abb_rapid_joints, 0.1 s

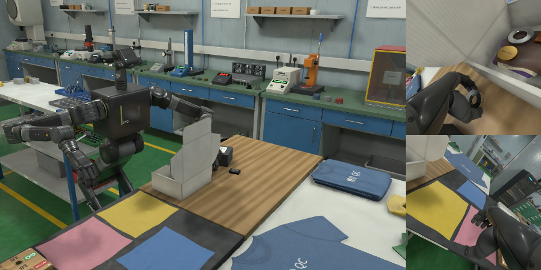R joints 112 106 -101 122 78 -57 16, 374 -458 976, 9 0 -100, 100 5 9, 58, tips 15 10 124, 21 83 126, 4 83 125, -13 84 121, -27 86 109. L joints 57 46 -61 108 47 -68 35, 510 162 855, 0 0 -100, -93 37 0, 43, tips 15 -17 124, 24 -73 125, 6 -77 125, -10 -41 57, -22 -41 52. Torso joints 267. Base. Camera 1515 -1077 1659, -61 71 -36, 76 65 1
T_ROB_R: MoveAbsJ [111.7,106.1,-101.0,122.3,78.0,-57.5,16.4], vmax, fine, tool0;
T_ROB_R: g_MoveTo 58.4;
T_ROB_R: Set_thumb [14.6,9.8,124.2];
T_ROB_R: Set_index [21.4,83.1,125.6];
T_ROB_R: Set_middle [4.3,83.4,125.0];
T_ROB_R: Set_ring [-12.9,83.6,121.4];
T_ROB_R: Set_little [-27.4,85.7,109.4];
T_ROB_L: MoveAbsJ [57.3,46.2,-60.8,108.4,46.6,-67.7,35.2], vmax, fine, tool0;
T_ROB_L: g_MoveTo 42.9;
T_ROB_L: Set_thumb [15.3,-17.2,124.2];
T_ROB_L: Set_index [24.0,-73.5,125.2];
T_ROB_L: Set_middle [6.2,-76.9,125.2];
T_ROB_L: Set_ring [-9.7,-41.0,57.2];
T_ROB_L: Set_little [-21.5,-40.6,52.5];
Set_torso [267.4];
Set_base [0.0,0.0,0.0];

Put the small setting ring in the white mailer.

T_ROB_R: g_MoveTo 58.6;
T_ROB_R: Set_thumb [14.7,9.3,124.2];
T_ROB_R: Set_index [21.5,82.9,125.6];
T_ROB_R: Set_middle [3.5,84.0,125.5];
T_ROB_R: Set_ring [-12.8,83.2,121.4];
T_ROB_R: Set_little [-27.9,85.7,109.4];
T_ROB_L: MoveAbsJ [59.9,47.8,-58.9,111.9,51.6,-70.5,33.4], vmax, fine, tool0;
T_ROB_L: g_MoveTo 28.1;
T_ROB_L: Set_thumb [16.5,-42.8,118.1];
T_ROB_L: Set_index [22.5,-61.9,123.0];
T_ROB_L: Set_middle [6.1,-63.5,121.1];
T_ROB_L: Set_ring [-9.8,-41.2,56.8];
T_ROB_L: Set_little [-21.5,-41.5,50.6];
Set_base [0.0,-0.2,0.0];
